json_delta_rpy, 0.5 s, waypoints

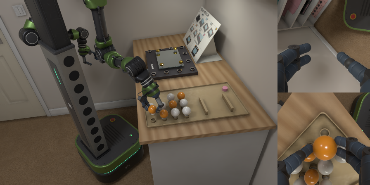R 57 -571 892, 0 0 -100, -23 97 0, 37, tips 0 -27 145, 12 27 146, -12 28 147. L 163 219 842, 39 0 -92, -92 0 -39, 46, tips 0 32 145, 12 -31 147, -12 -30 147. Base. Camera -439 -1171 1594, 46 65 -61, 75 -65 -12

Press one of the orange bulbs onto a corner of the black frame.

{"right": {"position": {"x": 125.5, "y": -0.4, "z": 43.5}, "rotation": {"roll": 0.1, "pitch": -0.2, "yaw": 19.6}, "grip": 0.17, "thumb": {"thumb_x": 0.0, "thumb_y": 4.5, "thumb_z": -1.0}, "index": {"index_x": 0.0, "index_y": -3.5, "index_z": -1.0}, "middle": {"middle_x": 0.0, "middle_y": -4.0, "middle_z": -1.0}}, "left": {"position": {"x": -0.1, "y": 0.1, "z": 0.0}, "rotation": {"roll": -0.1, "pitch": 0.1, "yaw": 0.0}, "thumb": {"thumb_x": 0.0, "thumb_y": 0.7, "thumb_z": 0.4}, "index": {"index_x": 0.0, "index_y": -0.1, "index_z": -0.1}, "middle": {"middle_x": 0.0, "middle_y": -0.4, "middle_z": -0.3}}, "base": {"forward": 0.2, "left": 0.0, "turn_left": 0.0}}
